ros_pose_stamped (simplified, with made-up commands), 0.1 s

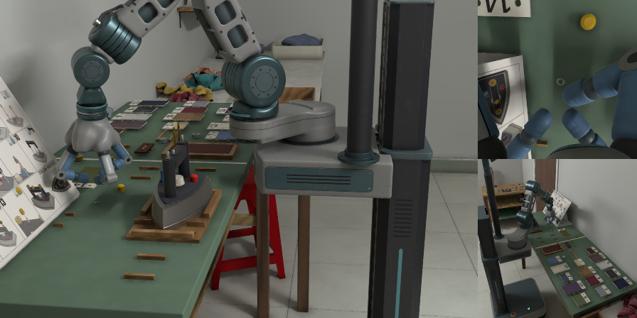R 492 284 36, 9 -8 -99, -72 68 -12, 128, tips 0 -126 136, 21 0 125, 0 21 125, -21 0 125. Base. Camera -12 1470 493, 15 -94 -31, -99 -15 -2
pose: {position: {x: 0.4919, y: 0.2840, z: 0.0363}, orientation: {x: -0.396, y: 0.916, z: -0.054, w: 0.026}}
gripper: {position: 0.1279}
thumb: {thumb_x: 0.0000, thumb_y: -0.1262, thumb_z: 0.1357}
index: {index_x: 0.0209, index_y: 0.0000, index_z: 0.1248}
middle: {middle_x: 0.0000, middle_y: 0.0207, middle_z: 0.1245}
ring: {ring_x: -0.0209, ring_y: 0.0000, ring_z: 0.1247}
base: {forward: 0.0000, left: 0.0000, turn_left: 0.000}

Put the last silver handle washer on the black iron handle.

pose: {position: {x: 0.4919, y: 0.2842, z: 0.0267}, orientation: {x: -0.395, y: 0.917, z: -0.054, w: 0.026}}
gripper: {position: 0.1278}
thumb: {thumb_x: 0.0000, thumb_y: -0.1264, thumb_z: 0.1356}
index: {index_x: 0.0206, index_y: 0.0000, index_z: 0.1244}
middle: {middle_x: 0.0000, middle_y: 0.0206, middle_z: 0.1246}
ring: {ring_x: -0.0205, ring_y: 0.0000, ring_z: 0.1243}
